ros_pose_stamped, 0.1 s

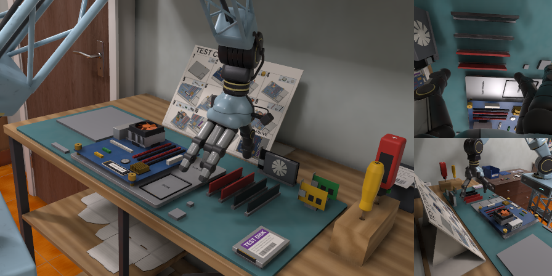R 673 70 81, 0 1 -100, -97 -22 0, 144, tips 0 -85 176, 30 125 157, 0 82 178, -30 125 157. Base. Camera 79 -598 514, 57 72 -39, 80 -59 8
pose: {position: {x: 0.6728, y: 0.0704, z: 0.0810}, orientation: {x: -0.782, y: 0.623, z: 0.005, w: 0.004}}
gripper: {position: 0.1435}
thumb: {thumb_x: 0.0000, thumb_y: -0.0847, thumb_z: 0.1758}
index: {index_x: 0.0303, index_y: 0.1246, index_z: 0.1568}
middle: {middle_x: 0.0000, middle_y: 0.0821, middle_z: 0.1783}
ring: {ring_x: -0.0303, ring_y: 0.1246, ring_z: 0.1569}
base: {forward: 0.0000, left: 0.0000, turn_left: 0.000}

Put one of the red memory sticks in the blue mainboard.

pose: {position: {x: 0.6730, y: 0.0703, z: 0.0770}, orientation: {x: -0.784, y: 0.621, z: 0.002, w: 0.002}}
thumb: {thumb_x: 0.0000, thumb_y: -0.0851, thumb_z: 0.1760}
index: {index_x: 0.0303, index_y: 0.1252, index_z: 0.1568}
middle: {middle_x: 0.0000, middle_y: 0.0824, middle_z: 0.1782}
ring: {ring_x: -0.0303, ring_y: 0.1249, ring_z: 0.1566}
